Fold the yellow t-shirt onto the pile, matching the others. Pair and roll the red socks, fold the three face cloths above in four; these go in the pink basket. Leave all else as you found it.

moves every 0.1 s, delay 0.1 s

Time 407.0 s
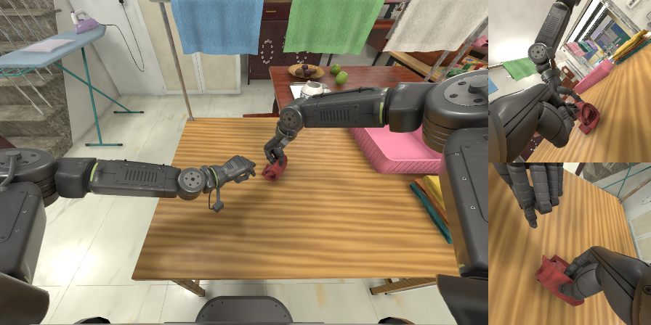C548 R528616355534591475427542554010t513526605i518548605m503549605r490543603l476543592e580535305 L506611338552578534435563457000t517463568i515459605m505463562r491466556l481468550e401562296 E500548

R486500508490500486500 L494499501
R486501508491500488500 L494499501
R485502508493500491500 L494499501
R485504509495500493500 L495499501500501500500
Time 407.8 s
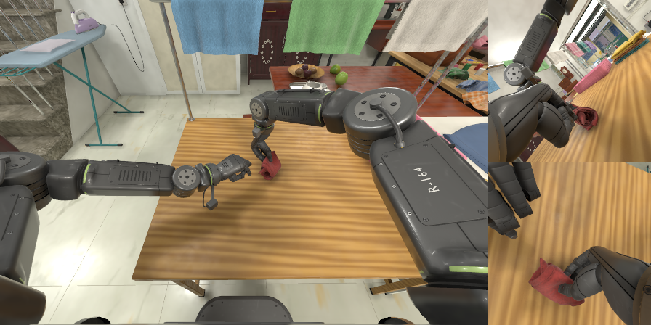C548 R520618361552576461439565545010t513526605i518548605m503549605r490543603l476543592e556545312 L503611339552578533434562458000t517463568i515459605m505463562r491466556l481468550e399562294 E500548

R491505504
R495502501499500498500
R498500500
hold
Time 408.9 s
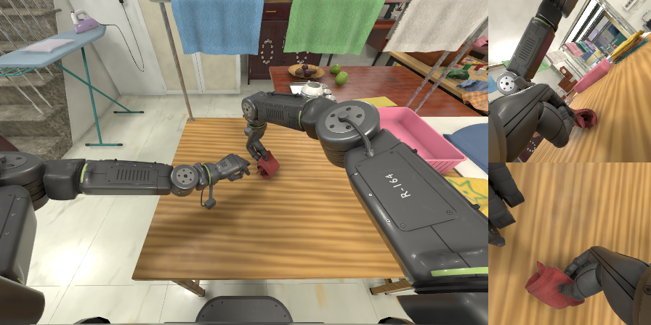C548 R517619363555573460441568543010t513526605i518548606m503549605r490543603l476543592e547550312 L502611339552579533433562459000t517463568i515459605m505463562r491466556l481468550e398562294 E500548

R497494502504500506500t500471500i500530501m500532501r499539501l499535498
R497494502504500506500t500470498i500530498m501532499l501534494
R498494501504500506500i500520496r502519498
R498493501504500506500r501510497l502510495
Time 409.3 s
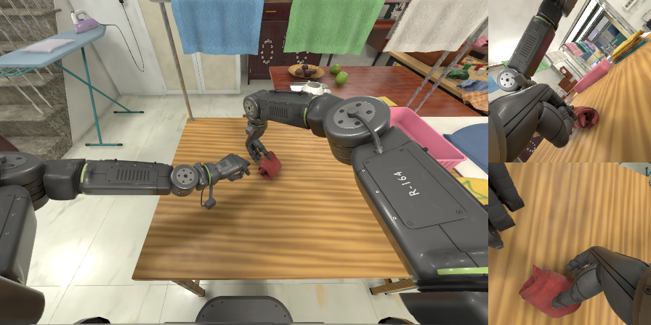C548 R516618364551578463437563546063t512501606i518576608m503577607r488577605l474576592e550548312 L502611339552579533433562459000t517463568i515459605m505463562r491466556l481468550e398562294 E500548

R498493501504500506500m500503499r501506498
R498493501504500506500
R498493501505500506500
R499493501505500506500
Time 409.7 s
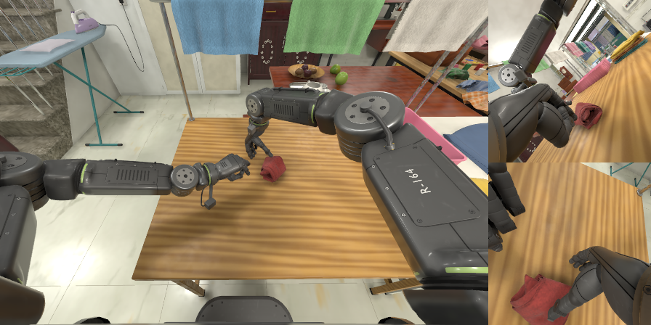C548 R514616365546582466434557548081t512492604i518586605m504586605r489586602l477583588e553546312 L502611339552579533433562459000t517463568i515459605m505463562r491466556l481468550e398562294 E500548

R499493501505500506500
R499493500504500506500
R499493500504500505500e508494499
R499494500503500504500e505495499
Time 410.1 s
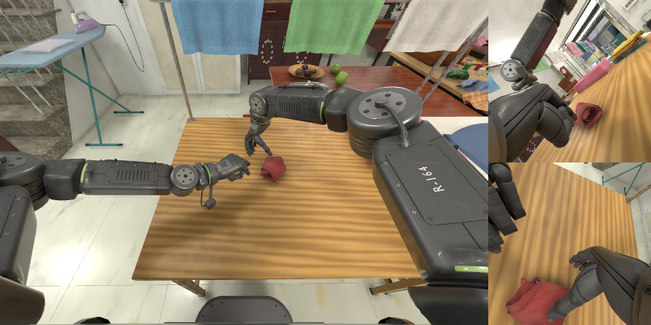C548 R514615366541586471430550551081t512492604i518587605m504586605r490587602l477583588e558544312 L502611339552579533433562459000t517463568i515459605m505463562r491466556l481468550e398562294 E500548

Re501497500
hold
hold
R501500498
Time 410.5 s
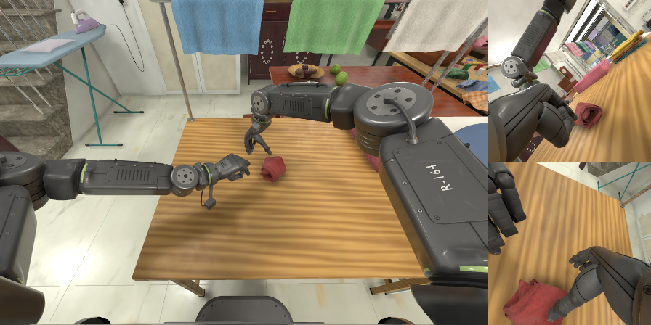C548 R513613366538588473429547552081t512492604i518587605m504586605r490587602l477583588e559542312 L502611339552579533433562459000t517463568i515459605m505463562r491466556l481468550e398562294 E500548

hold
hold
R502497498501500502500
R503493497503500505500
R505489496506499508500
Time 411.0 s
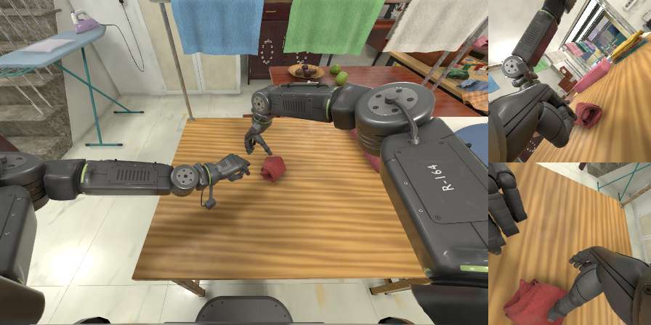C548 R513613366537589473428546552081t512492604i518587605m504586605r490587602l477583588e560542312 L502611339552579533433562459000t517463568i515459605m505463562r491466556l481468550e398562294 E500548

R507486494508499511500
R509486492510499514500
R510488490510499515500
R511491489510499515500
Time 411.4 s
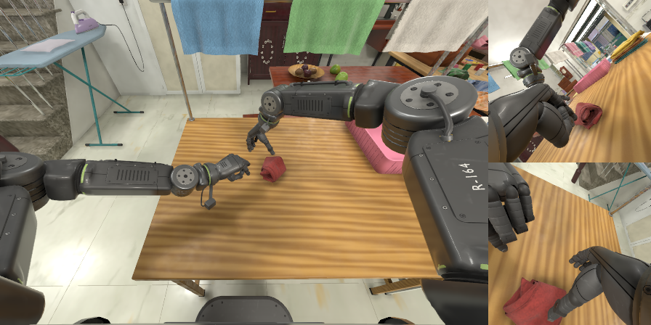C548 R515610365527595481423533555081t512492604i518587605m504586605r490587602l477583588e569539310 L502611339552579533433562459000t517463568i515459605m505463562r491466556l481468550e398562294 E500548

R511493488510499515500
R512495488510499515500e540499483
R513496487510499515500
R513497488508499513500
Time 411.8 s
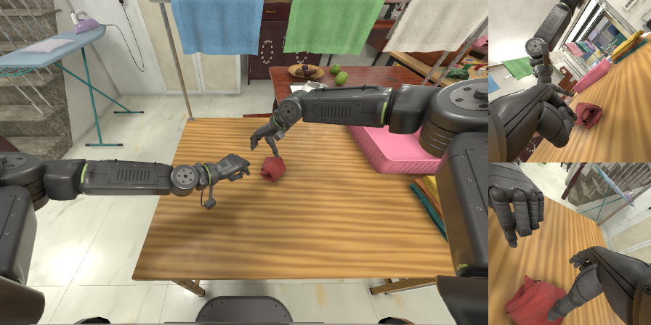C548 R518608362511599492419514557081t512492604i518587605m504586605r490587602l477583588e582538305 L502611339552579533433562459000t517463568i515459605m505463562r491466556l481468550e398562294 E500548

R511498489507499510500
R507499492504499507500
hold
hold
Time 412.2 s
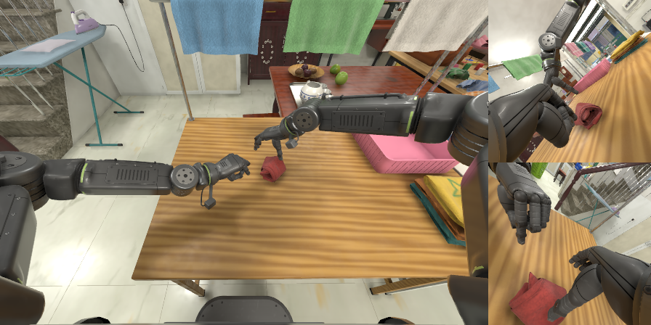C548 R520607359501600500417501556081t512492604i518587605m504586605r490587602l477583588e591538301 L502611339552579533433561459000t517463568i515459605m505463562r491466556l481468550e398562294 E500548

hold
hold
R502501497500499500500t500499500i500501500m500502500r500502500l500504498 L496497499500499500500
R504504496500498500500t500498499i500503499m500503500r500503500l500505497 L491494498499498500500
R506508493500497500500 L483490498499497500500
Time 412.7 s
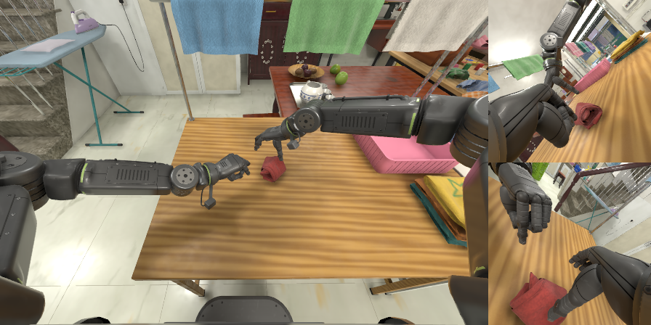C548 R521607359500600500417500556081t512492604i518587605m504587605r490587602l477584588e593539300 L502611339552579533433561459000t517463568i515459605m505463562r491466556l481468550e398562294 E500548

R507511492501495500500 L478486497499495500500
R507513492501494500500m500501500 L474484497500495500500
R506515493501494499500l499502499 L473483496500494501500
R504516495 L472482497499494501500
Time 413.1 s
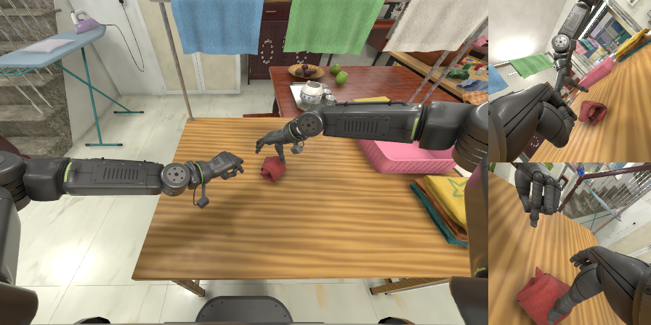C548 R523611357500600500415500552081t512490603i518589604m504589605r490590602l477586587e595541299 L496607339550579535435561455000t517463568i515459605m505463562r491466556l481468550e394558290 E500548

R503517497 L472482497499494501500
R501517497500499500500 L472482497499494500500
R500517498 L472482497499494500500
R500517498e495507504 L472482496499494501500
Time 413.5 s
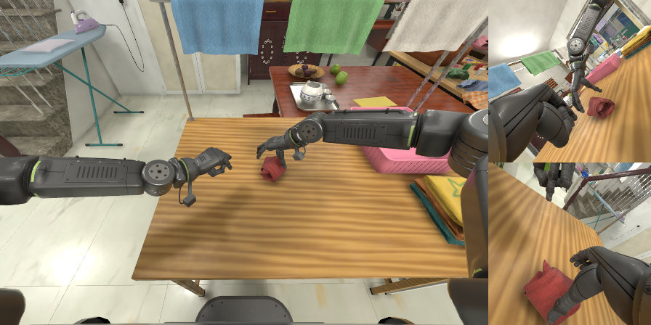C548 R524616356500600500413500549081t512490603i518589604m504590605r490590602l476588586e595544299 L487602338547580537437560451000t517463568i515459605m505463562r491466556l481468550e388552284 E500548

R500518499 L472482496499494501500
R500518499 L472482496499494501500
R500519499 L473483497500494501500
R500516498 L477485497500495500500
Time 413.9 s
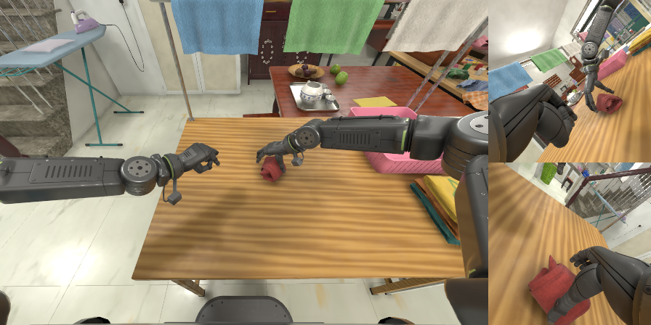C548 R524621356500600500413500549081t512490603i518589604m504590605r490590602l476588586e594547300 L478597337544581539440559446000t517463568i515459605m505463562r491466556l481468550e383547277 E500548

R500513498 L482488498500496500500
R500508499 L488492498
hold
hold
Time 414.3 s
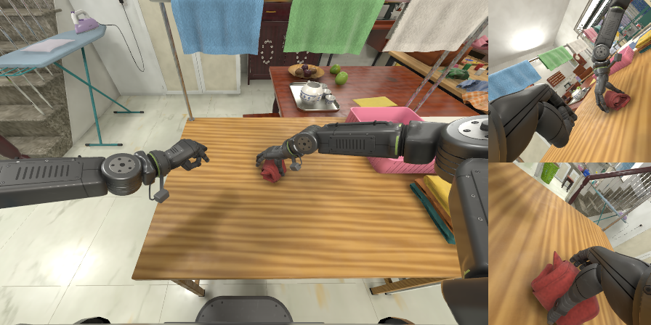C548 R524626356500600500413500549081t512490603i518589604m504590605r490590602l476588586e594549301 L472593337542581541443559443000t517463568i515459605m505463562r491466556l481468550e379544271 E500548

hold
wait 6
Rt500506502i499490502m500495500r500495500l500496502
Rt500512502i499484502m500489500r500489500l500492504
Rt500512501i500484501m500488500r500488500l501492504
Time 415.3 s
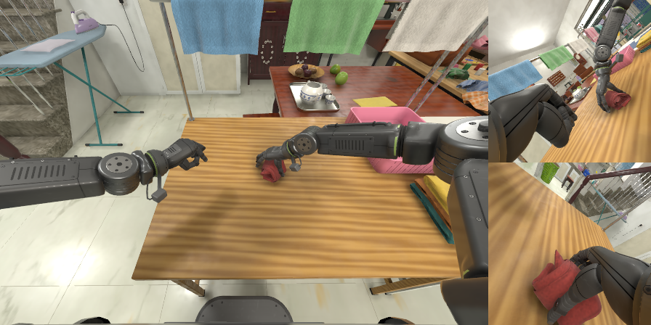C548 R524626356500600500413500549081t512491603i518587604m504589605r490589602l476587586e593549301 L471592337542581541443559443000t517463568i515459605m505463562r491466556l481468550e379544270 E500548

Ri500489500m500488500r500488500l501494503
Ri500489500m500488500r500488500l501492502
Rt501503499i500488500m500488500r500488500l500489502
Rt500504499i500488500m500488500r500488500l500489501
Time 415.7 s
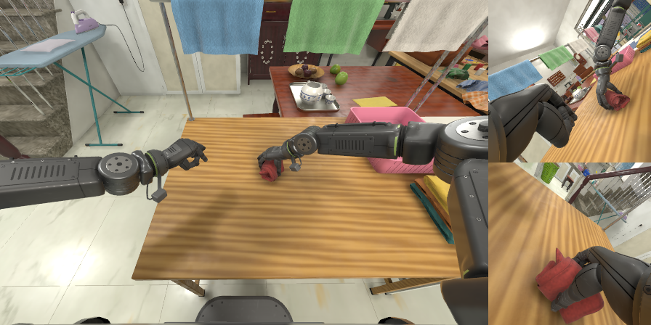C548 R524626356500600500413500549056t512503606i518569605m504573605r490573602l477577591e593549301 L471592337542581541443559443000t517463568i515459605m505463562r491466556l481468550e379544270 E500548

Rt500509500i500494500m500489500r500489500l500488500
Rt500511500i500496500m500495500r500495500l500491500
Rt500510500m500496500r500496500l500496500
Rt500510500l500498500
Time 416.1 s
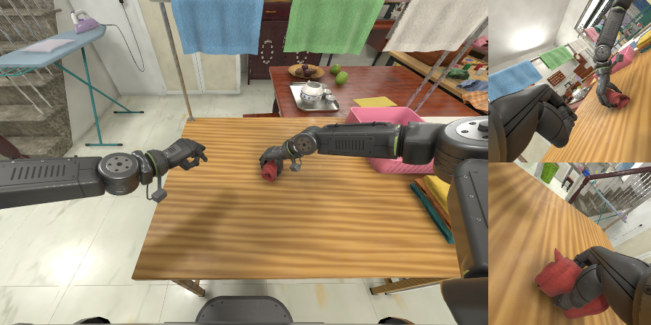C548 R524626356500600500413500549037t512510605i518559606m504560605r490560602l477562592e594549301 L471592337542581541443559443000t517463568i515459605m505463562r491466556l481468550e379544270 E500548

Rt500505499i500495499m500497499r500494500l500495500
Rt501517496i500487497m500493498r500491500l500490500
Rt502526491i499482494m500489497r500491500l500491500
Rt502520494i499487496m500492498l500494500
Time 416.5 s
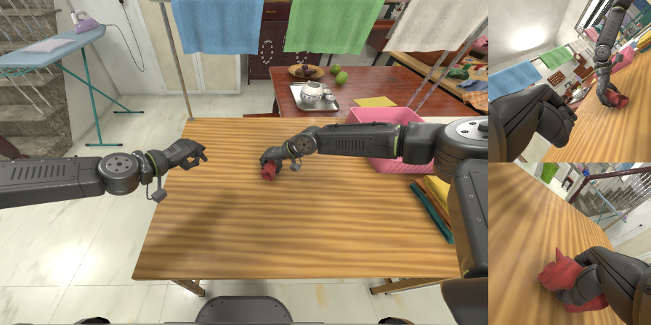C548 R524626356500600500413500549024t513519604i518554605m504557605r490555603l477556592e594549301 L471592337542581541443559443000t517463568i515459605m505463562r491466556l481468550e379544270 E500548

Rt501509498i500492499m500495500r500495499l500496500
Rt501503500i500494500m500498501l500497500
Rt500496501i500497500m500499501r500495499l500496500
Rt500497501i500497500m500498500r500494500l500496500
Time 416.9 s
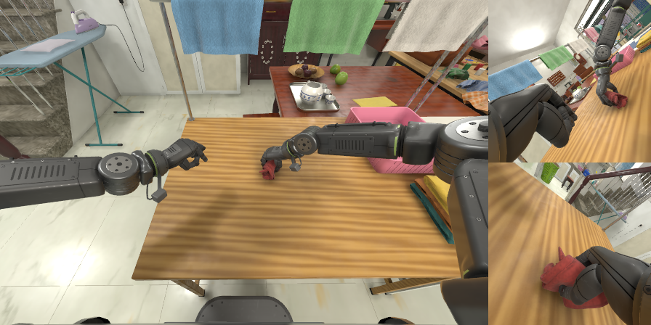C548 R524626356500600500413500549014t513524603i518550605m503552605r489549602l477549592e594549301 L471592337542581541443559443000t517463568i515459605m505463562r491466556l481468550e379544270 E500548

R501500499m500498500l500496500
hold
hold
Rm500499500
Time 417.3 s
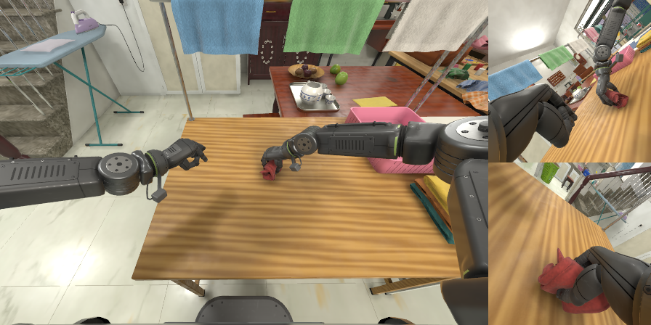C548 R524626356500600500413500549019t513518605i518549606m503550605r489544603l477544592e594550301 L471592337542581541443559443000t517463568i515459605m505463562r491466556l481468550e379544270 E500548

Rt500504500i500497500r500498499
Rm500499500
Ri500497499l500499500
Rt500505499i500497499m500498500r501497500
Ri500497499
R501500498l500499500
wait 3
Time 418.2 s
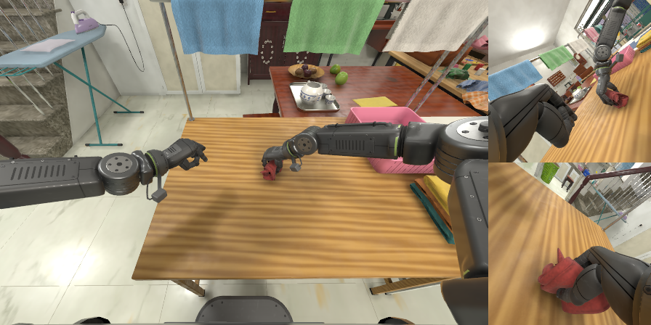C548 R524626356500600500413500549017t513519605i518548606m503548605r490542603l476543592e594550301 L471592337542581541443559443000t517463568i515459605m505463562r491466556l481468550e379544270 E500548

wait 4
R501491499499500500500
R501482500499501500500
R503469500499502501500
R505460501500504501500
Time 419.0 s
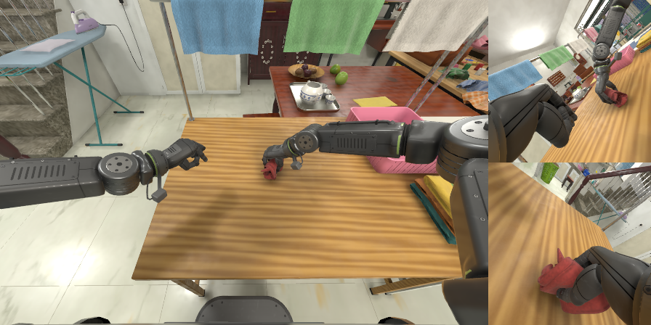C548 R524624356500600500413500549017t513519605i518548606m503548605r490542603l476543592e594549300 L471593337542581541443559443000t517463568i515459605m505463562r491466556l481468550e379544270 E500548

R510455502500508500500e509473491
R516454504500512500500e510471489
R523455506500515500500e512470486
R531458508500517500500e515475483
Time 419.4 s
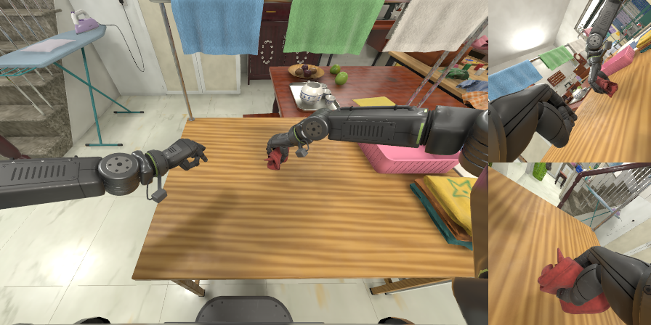C548 R527611357500600500418500557017t513519605i518548606m503548605r490542603l476543592e597542298 L471593337542581541443559443000t517463568i515459605m505463562r491466556l481468550e379544270 E500548

R537460509500517500500e516477481
R540464510499518500500
R540470510499518500500
R540475511500519500500
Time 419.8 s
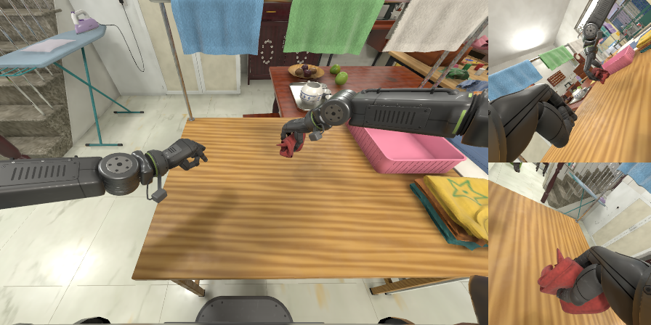C548 R538599360499600499429500571017t512519605i518548606m503548605r490542603l476543592e602534292 L471593337542581541443559443000t517463568i515459605m505463562r491466556l481468550e379544270 E500548

R540480511500519499500
R540483512500520499500e512499487
R541485512500521499500
R541487513500521500500
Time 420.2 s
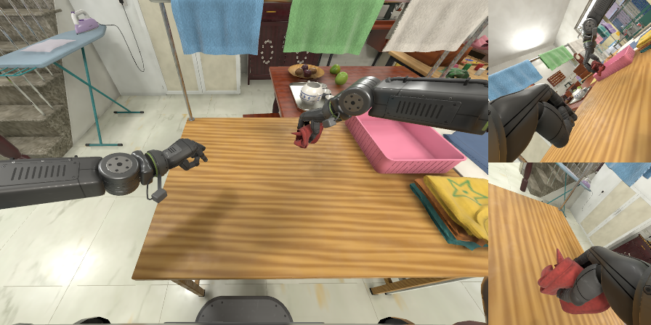C548 R550592364500600499445501584016t512519605i518548606m503548605r490542603l476543592e606531287 L471593337542581541443559443000t517463568i515459605m505463562r491466556l481468550e379544270 E500548

R542488513500521500500
R542489514500521500500
R544491514500521499500e506503494
R543493514500520499500e505506496
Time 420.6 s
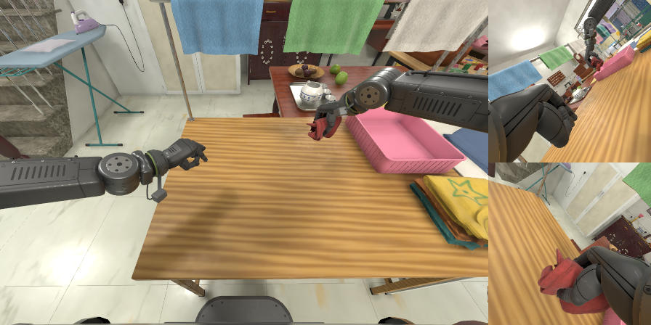C548 R563589369499600499466501594016t512519605i518547606m503548605r490542603l476543592e609532284 L471593337542581541443559443000t517463568i515459605m505463562r491466556l481468550e379544270 E500548

R538495512500518499500
R531497510501514499500
R520498506501509499500
hold
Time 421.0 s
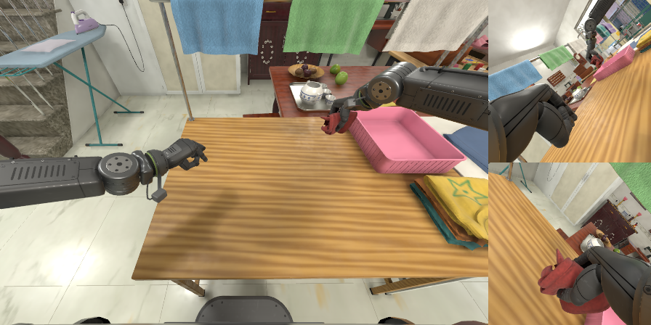C548 R575588373500600499483501599016t512519605i518547606m503548605r490542603l476543592e611533283 L471592337542581541443559443000t517463568i515459605m505463562r491466556l481468550e379544270 E500548

R504499500500502500500
R501499500500501500500
hold
hold
hold
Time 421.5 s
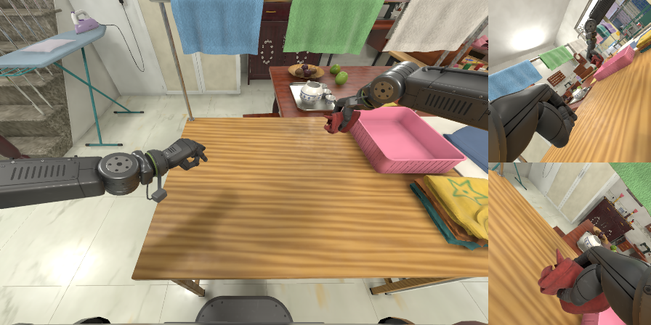C548 R577588373500600499486501599016t512519605i518547606m503548605r490542603l476543592e611533282 L471592337542581541443559443000t517463568i515459605m505463562r491466556l481468550e379544270 E500548

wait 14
E500488
E500466
E500443
E500435
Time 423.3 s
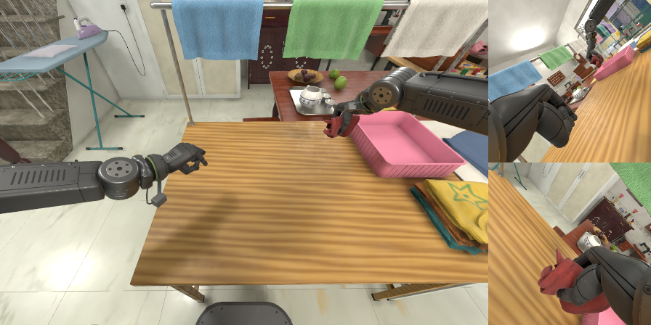C546 R577588373500600499486501599016t512519605i518547606m503548605r490542603l476543592e611534282 L471593336542581541443559443000t517463568i515459605m505463562r491466556l481468550e379545270 E500546

E500449
hold
hold
hold
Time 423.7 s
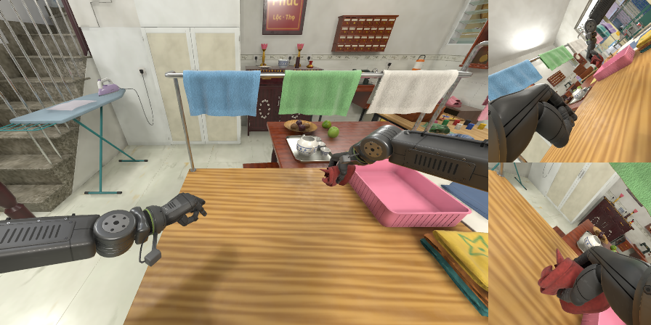C533 R577593371500600499486501599016t512519605i518547606m503548605r490542603l476543592e611539280 L471598334542581541443559443000t517463568i515459605m505463562r491466556l481468550e379550267 E500533

hold
hold
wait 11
B501493500
B502482500
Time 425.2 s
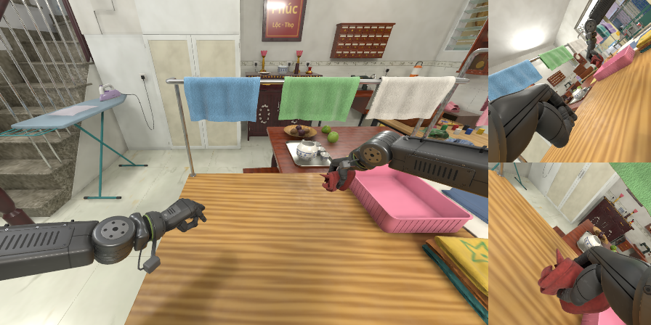C532 R577593371500600499486501599016t512519605i518547606m503548605r490542603l476543592e611539280 L471598334542581541443559443000t517463568i515459605m505463562r491466556l481468550e379550267 E500532

B504468500
B505457499
B507447499
B507440499
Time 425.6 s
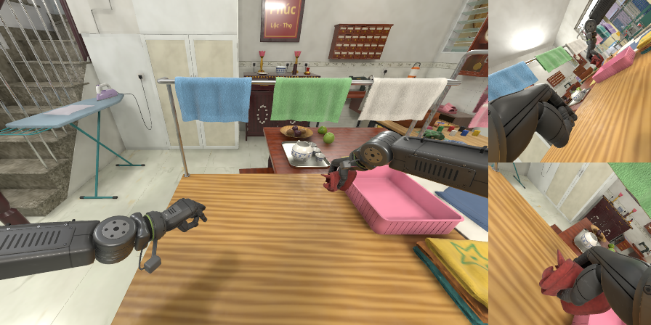C532 R577593371500600499486501599016t512519605i518547606m503548605r490542603l476543592e612539280 L472598334542581541443559443000t517463568i515459605m505463562r491466556l481468550e381550268 E500532

B508436500
B508435500
R500499498 B508436500
B507441499
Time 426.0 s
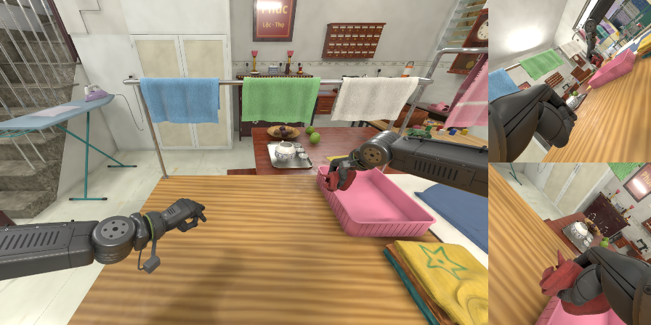C532 R576593371500600499486501599016t512519605i518547606m503548605r490542603l476543592e611539280 L471598334542581541443559443000t517463568i515459605m505463562r491466556l481468550e379550267 E500532

B506449499
L498499499500500500500 B505459499
B503471500
B502484500
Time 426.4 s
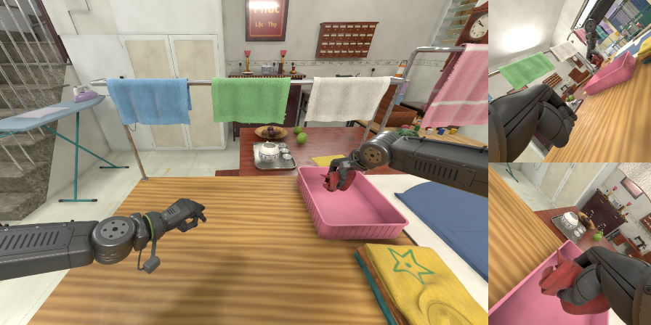C532 R576594370499600499486501599016t512519605i518547606m503548605r490542603l476543592e609539279 L470598334542581541443559443000t517463568i515459605m505463562r491466556l481468550e377550267 E500532

hold
hold
hold
hold
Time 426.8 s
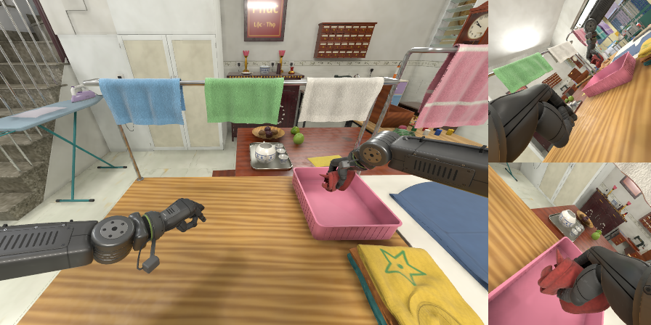C532 R576593370500600499486501599016t512519605i518547606m503548605r490542603l476543592e611539280 L471598334542581541443559443000t517463568i515459605m505463562r491466556l481468550e379550267 E500532

hold
hold
hold
hold
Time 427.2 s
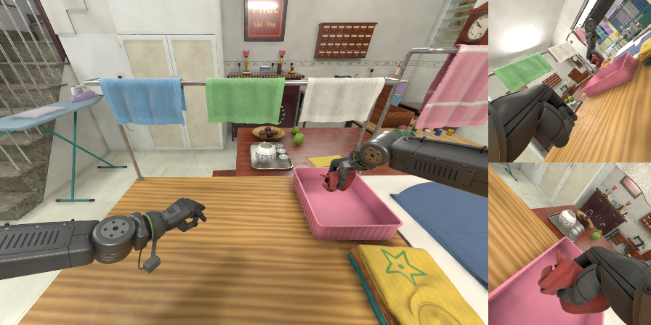C532 R576593370500600499486501599016t512519605i518547606m503548605r490542603l476543592e611539279 L471598334542581541443559443000t517463568i515459605m505463562r491466556l481468550e379550267 E500532

hold
hold
R500505499500501500500
R501511498
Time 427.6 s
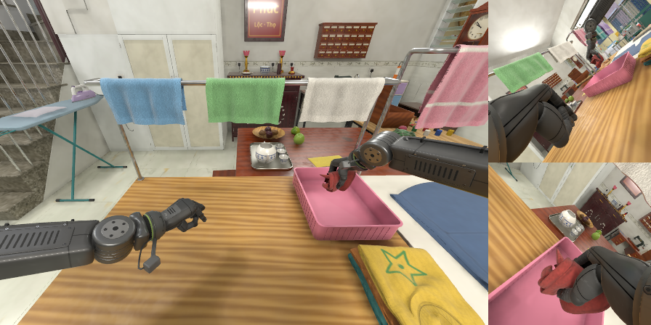C532 R577593370500600499486501599016t512519605i518547606m503548605r490542603l476543592e611539279 L471598334542581541443559443000t517463568i515459605m505463562r491466556l481468550e379550267 E500532

R501520498500503500500
R501527497501504500500
R501531496501504500500
R501533495501504500500
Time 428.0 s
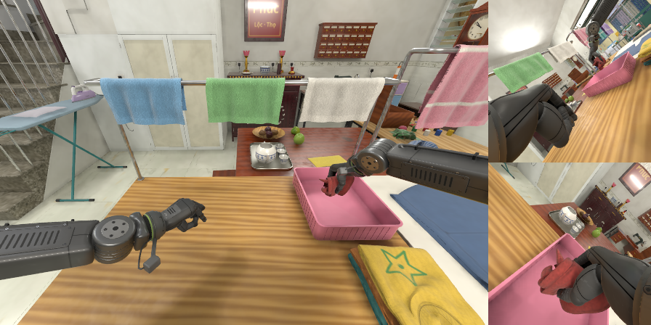C532 R577599370500600500489500599016t512519605i518547606m503548605r490542603l476543592e611541280 L471598334542581541443559443000t517463568i515459605m505463562r491466556l481468550e379550267 E500532

R501534494500504500500e502517502
R501534494500505500500
R501534494500505500500
R501534493501504500500r500499499
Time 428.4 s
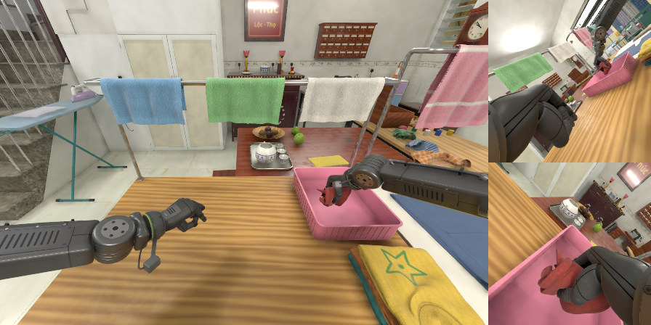C532 R577610369500600500494500600016t512519605i518547606m503548605r490542603l476543592e612545280 L471598334542581541443559443000t517463568i515459605m505463562r491466556l481468550e379550267 E500532

R501534491501504500500
R501534490501504500500
R500533488500504500500
R500531487
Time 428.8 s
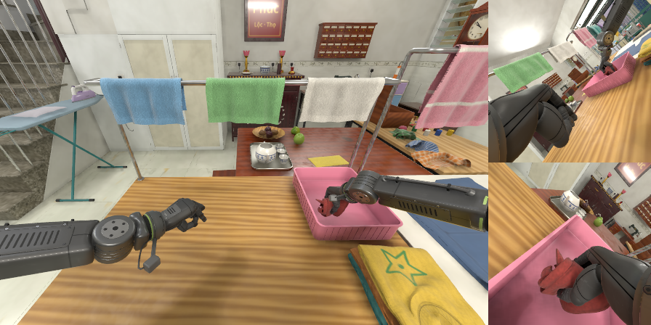C532 R578621367500600500498500600016t512519605i518547606m503548605r489542603l476543592e612550281 L471598334542581541443559443000t517463568i515459605m505463562r491466556l481468550e379549267 E500532

R500527487
R500521489500501500500
R500513492
hold
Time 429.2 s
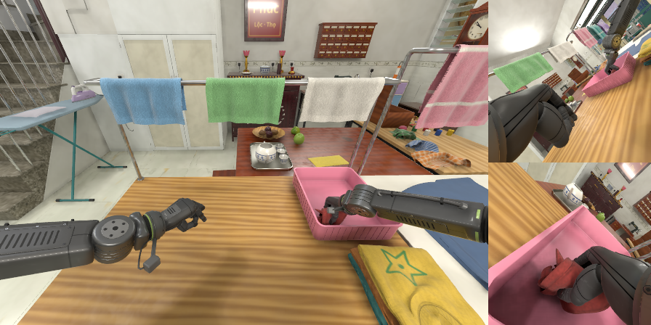C532 R578629363500600500500500600016t512519605i518547606m503548605r489542603l476543592e613554280 L471598334542581541443559443000t517463568i515459605m505463562r491466556l481468550e379549267 E500532

hold
hold
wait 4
Rt501500501i500502501m500504501r499504501l499504501
Rt500488502i500518503m500518503r498520504l496518502
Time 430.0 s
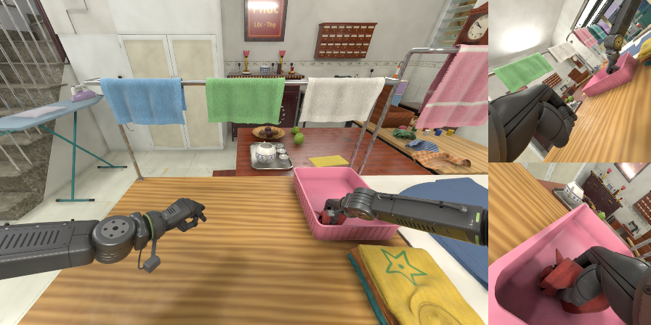C532 R578630362500600500500500600016t512519605i518547606m503548605r489542603l476543592e613554280 L471598334542581541443559443000t517463568i515459605m505463562r491466556l481468550e379550267 E500532

Rt501480501i500532501m500528502r498537501l499537497
Rt501476499i499533498m500529500r499536499l501534496
Ri499522496m500519498r502523497l503522494
Rt500491498m500513497r502511497l502509496
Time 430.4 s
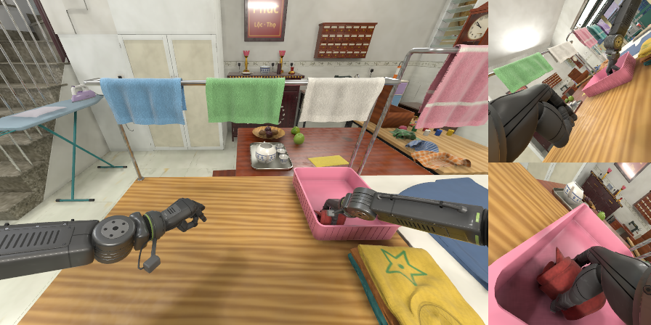C532 R578630362500600500500500600069t513497605i518580607m503578608r487579604l475578590e613554280 L471598334542581541443559443000t517463568i515459605m505463562r491466556l481468550e379549267 E500532

Ri500504499r502506498l502505498
Rl501502499
Rl501501500
Rl500501499
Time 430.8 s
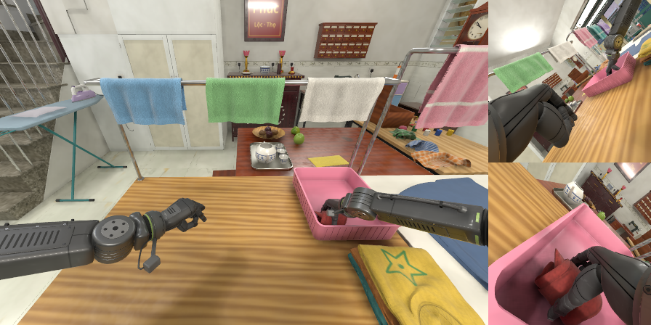C532 R578630362500600500500500600081t513492604i517586605m503587605r490587602l477584588e613554280 L471598334542581541443559443000t517463568i515459605m505463562r491466556l481468550e379550267 E500532

hold
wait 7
R500498499
hold
hold
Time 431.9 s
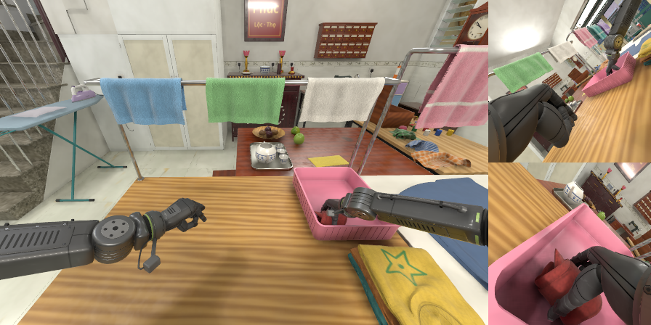C532 R578630362500600500500500600081t513492604i517586605m503587605r490587602l477583588e613554280 L471598334542581541443559443000t517463568i515459605m505463562r491466556l481468550e379550267 E500532

hold
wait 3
R499493499e498493502
R499486499e499492501
R499476499e501489498
